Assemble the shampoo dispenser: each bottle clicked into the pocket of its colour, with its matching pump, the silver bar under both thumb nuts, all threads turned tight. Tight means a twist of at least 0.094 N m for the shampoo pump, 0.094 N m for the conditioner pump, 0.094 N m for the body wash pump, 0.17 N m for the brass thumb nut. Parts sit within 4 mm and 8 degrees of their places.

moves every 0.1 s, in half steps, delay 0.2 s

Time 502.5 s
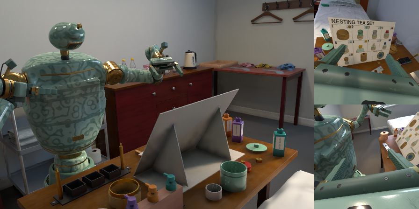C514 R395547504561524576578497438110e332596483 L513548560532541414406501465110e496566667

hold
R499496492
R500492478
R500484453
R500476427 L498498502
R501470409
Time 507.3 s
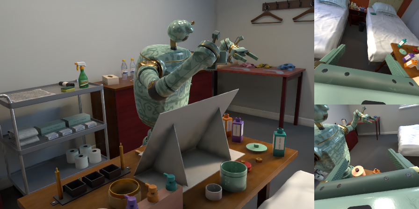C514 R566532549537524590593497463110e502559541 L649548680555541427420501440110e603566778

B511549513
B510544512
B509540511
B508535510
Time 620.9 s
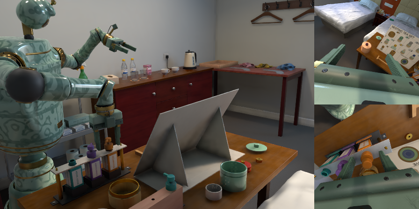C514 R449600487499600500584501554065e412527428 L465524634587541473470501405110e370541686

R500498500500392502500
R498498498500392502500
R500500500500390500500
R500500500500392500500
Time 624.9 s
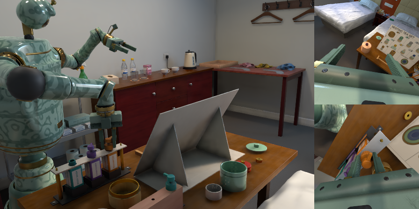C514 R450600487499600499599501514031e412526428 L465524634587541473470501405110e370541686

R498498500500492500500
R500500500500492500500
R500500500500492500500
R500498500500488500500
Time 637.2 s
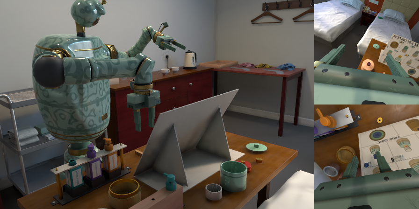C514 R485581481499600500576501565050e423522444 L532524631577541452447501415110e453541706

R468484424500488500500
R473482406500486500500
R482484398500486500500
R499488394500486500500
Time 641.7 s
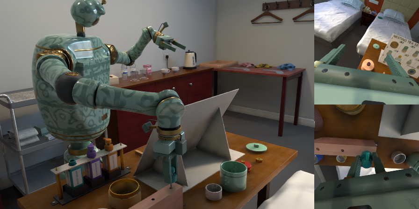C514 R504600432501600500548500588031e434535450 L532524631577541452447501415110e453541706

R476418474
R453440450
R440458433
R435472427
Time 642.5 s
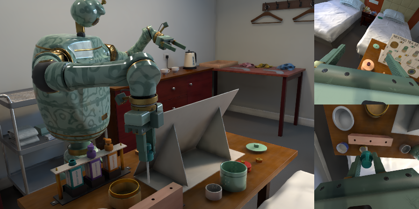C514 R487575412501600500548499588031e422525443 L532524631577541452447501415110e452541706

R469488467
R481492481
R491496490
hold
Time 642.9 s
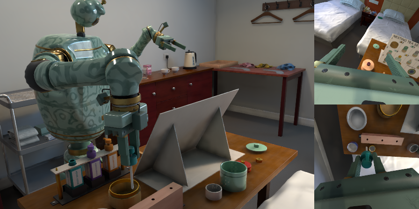C514 R479572402501600500548499588031e418524442 L532524631577541452447501415110e453541706

hold
hold
B500502498
B500507494
B500515488
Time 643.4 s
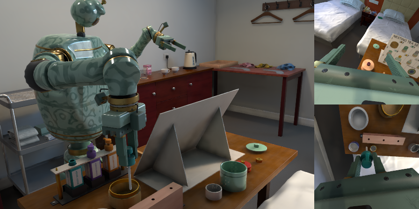C514 R478571402501600500548500588031e418523442 L532524631577541452447501415110e453541706

B500524481
B501532475
B501538469
B501544464
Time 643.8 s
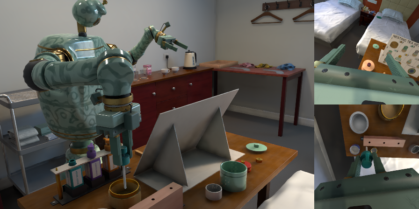C514 R474572404501600500551500586031e415523447 L535524632576541449444501417110e458541710

B501550460
B502554457
B502556454
B503558452
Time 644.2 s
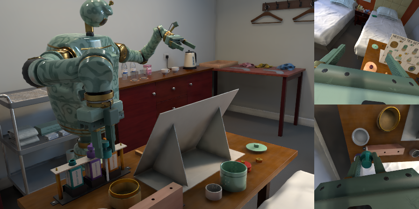C514 R461572415501600500560499580031e407523463 L545524635570541441436501424110e478541721

B503559452
B502558453
B502556454
B502554456
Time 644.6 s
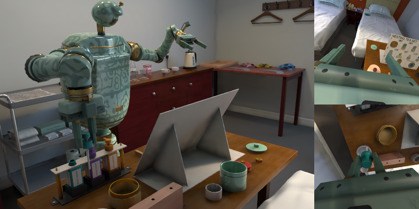C514 R445572431501600500571500571031e399523487 L560524637561541432425501434110e505541731

B502550460
B501545463
B501539468
B501533474
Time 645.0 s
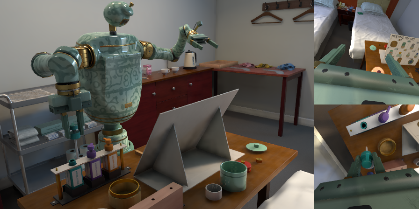C514 R433571448501600500579500561031e394523509 L574524637551541425417501444110e532541737

B500526480
B500517486
B500509492
hold
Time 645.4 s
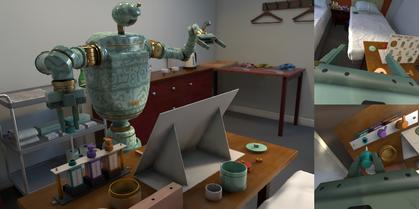C514 R427571460500600500584500554031e393523524 L583524636545541421413501451110e549541739

hold
hold
hold
R500498502500488500500
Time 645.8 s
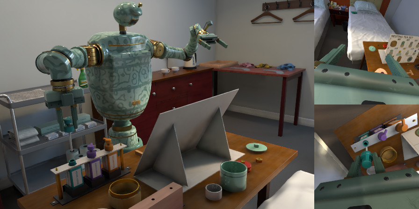C514 R425572461501600500585500553031e392523526 L584524635544541420412501452110e552541739

R498498500500474500500
R498498500500452500500
R498496502500430500500
R498496502500416500500
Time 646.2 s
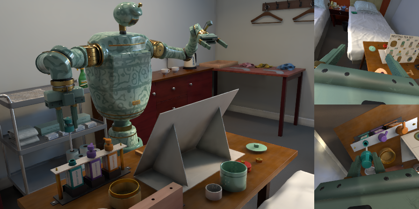C514 R425571461501600500580500560031e393524526 L584524635544541420412501452110e552541740

R498496502500410500500
R498496500498410500500
R498496500498410502500
R498496502500408502500
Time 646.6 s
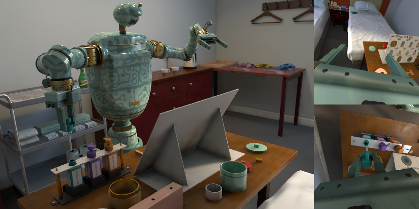C514 R425571461501600500540499591031e393525526 L584524635544541420412501452110e552541740

R498496502500408500500
R498496502500410500500
R498498500500414500500
R498516500500430500500e498504502
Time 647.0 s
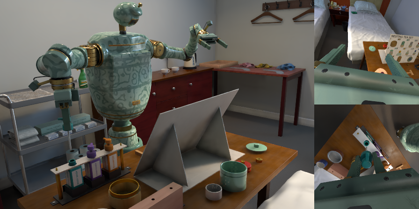C514 R425570461500600500465500594031e393526526 L584524635544541420412501452110e552541740

R498532500500448500500
R498532500498472500500
R498526500498490500500
R498514502
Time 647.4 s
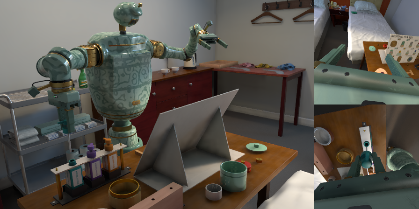C514 R424573461500600501422500563031e393528526 L584524635544541420412501452110e552541740

hold
hold
hold
R502510500502500500500
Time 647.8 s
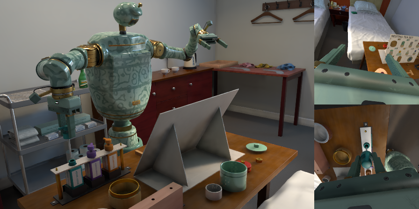C514 R424577461500600500420500560031e392529526 L584524635544541420412501452110e552541740

R502524500504502501500
R502546500
R500562500
R500566502
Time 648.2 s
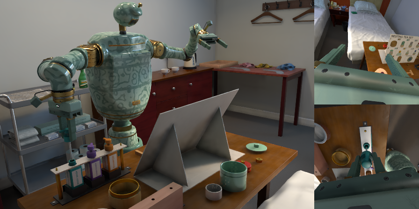C514 R424580461500600502420499560031e393530526 L584524635544541420412501452110e552541740

R500560502
R500546500
R500532500
R500518500
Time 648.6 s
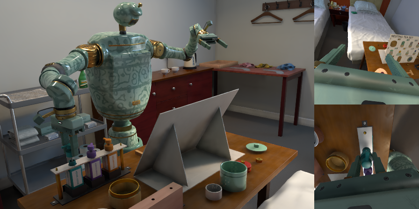C514 R425593462500600502420499560031e394536526 L584524635544541420412501452110e552541740

R498512500
hold
R500502502
hold
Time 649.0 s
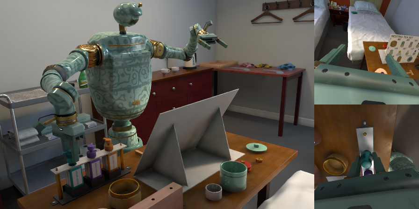C514 R424599461500600502420499560031e395538526 L584524635544541420412501452110e552541740

hold
R500502500500530500500
R500502500500564500500
R500502500500590502500
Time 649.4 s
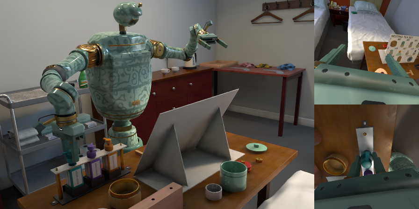C514 R424599461500600502420499560031e395538527 L584524635544541420412501452110e552541740

R500502500500604502500
R500502500500610502500
R500502502502612502500e502490498
R500502502502614500500
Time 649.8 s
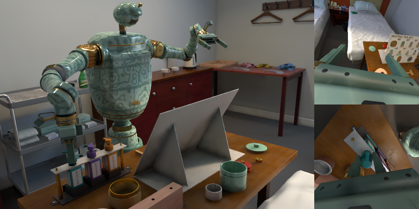C514 R424599461500600501478499598031e394538527 L584524635544541420412501452110e552541740

R500502502502612500500
R500502502502612502500
R500502502502612502500
R500502502502612500500
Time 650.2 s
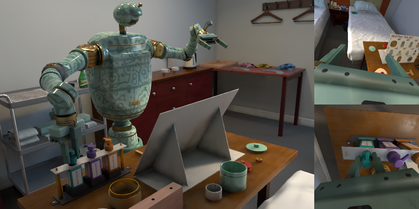C514 R424599461500600501558499581031e394536526 L584524635544541420412501452110e552541740

R502502502502612500500
R502502502502610502500
R502502502502612502500e504490499
R502502502500612502500
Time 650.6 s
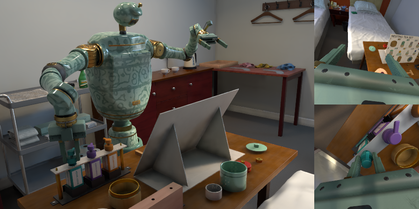C514 R424599461500600502599500512031e395535526 L584524635544541420412501452110e552541739

R502500502500610502500
R502500502502612502500
R502500502502612502500
R502500502502610502500
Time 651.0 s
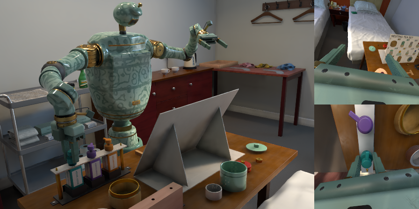C514 R424599461500600501575501434031e394534526 L584524635544541420412501452110e552541740

R502500502502608502500
R502500502502596500500
R502500502502576500500e504492499
R502500502502544500500
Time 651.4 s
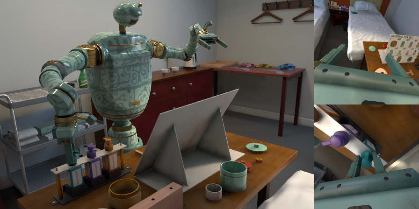C514 R424599461500600501513501401031e394533526 L584524635544541420412501452110e552541740

R502500502502516500500
hold
hold
R502500502502496500534
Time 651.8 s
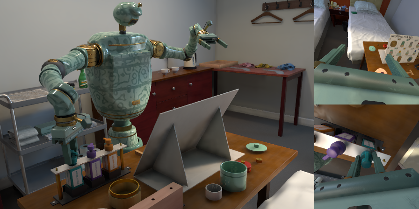C514 R424599461500600501476501403031e395532526 L584524635544541420412501452110e552541740

R502500502502492500500
R502500502500490500500
R500500500500488500500
R498498500500472498500
R500498500500450498500
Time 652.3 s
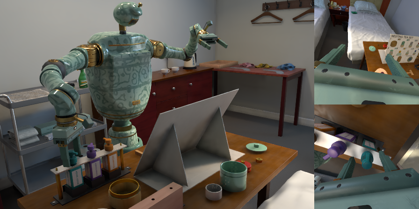C514 R425600462500600501480501402065e395532526 L584524635544541420412501452110e552541740

R500500500500424500500
R500500502500402500500
R498500502500392498500
R498498500500390498500
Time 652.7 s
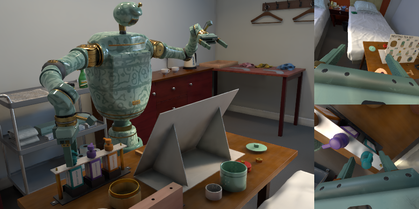C514 R425600461500600502516502401065e395533526 L584524635544541420412501452110e552541740

R500498500500392498500
R500500500500390498500e502500500
R500500500500390498500
R498498500498390498500
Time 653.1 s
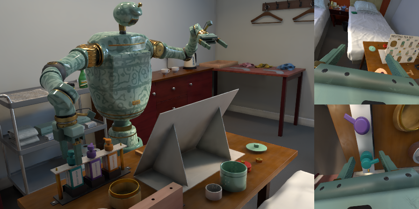C514 R425600461500600502577501436065e395535526 L584524635544541420412501452110e552541740

R498498502498390500500
R500498502500390500500
R500500500500392498500
R500500500500390498500
